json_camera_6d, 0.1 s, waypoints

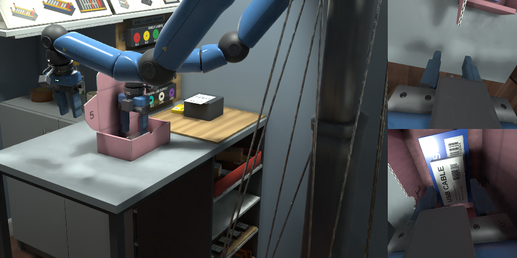R -196 5 1677, -2 94 33, -86 -19 48, 63. L -363 -52 1495, 8 89 45, 87 16 -47, 41. Base. Camera 627, 2 -94 -33
{"right": {"position": [-0.196, 0.005, 1.677], "rotation": [-0.512, 0.275, -0.814, -0.859, -0.189, 0.476], "gripper": 0.063}, "left": {"position": [-0.363, -0.052, 1.495], "rotation": [0.494, -0.428, 0.757, 0.866, 0.164, -0.473], "gripper": 0.041}, "base": [0.000, 0.000, 0.000]}

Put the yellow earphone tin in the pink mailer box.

{"right": {"position": [-0.191, -0.021, 1.673], "rotation": [-0.519, 0.274, -0.810, -0.855, -0.185, 0.485], "gripper": 0.063}, "left": {"position": [-0.362, -0.052, 1.495], "rotation": [0.488, -0.432, 0.758, 0.869, 0.166, -0.466], "gripper": 0.041}, "base": [0.001, 0.000, -0.001]}
